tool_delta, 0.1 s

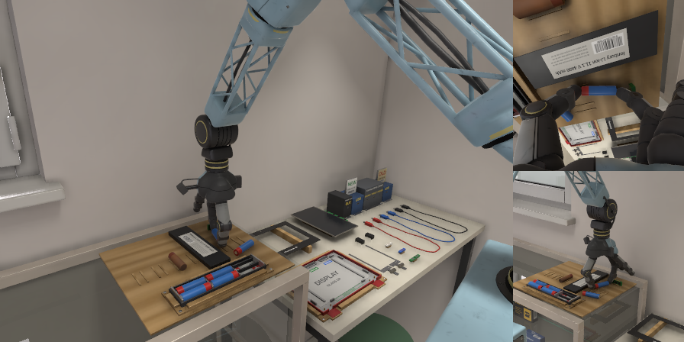R -99 438 821, -1 100 3, -36 -3 93, 61, tips 0 -42 176, 30 126 155, 0 42 178, -30 126 155. Camera 465, 0 31 95, 100 -1 0

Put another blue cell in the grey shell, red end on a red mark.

R499500486500500500485t500503500i500500500m500494499r500500500
